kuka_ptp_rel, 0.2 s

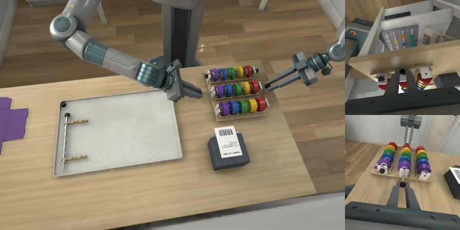R joints 75 10 -90 93 -72 48 -46, 475 225 45, -32 69 -64, 91 42 0, 18. L joints 24 112 -68 112 -20 42 68, 341 516 40, 28 -61 -74, 91 41 0, 19. Torso joints 653. Base. Camera 948 240 786, -42 -11 -90, -29 96 2

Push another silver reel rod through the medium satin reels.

R: PTP_REL {A1 -0.26, A2 -0.43, A3 0.07, A4 -0.23, A5 0.03, A6 -0.23, A7 0.08}
R: GRIP(0.4)
L: GRIP(0.0)
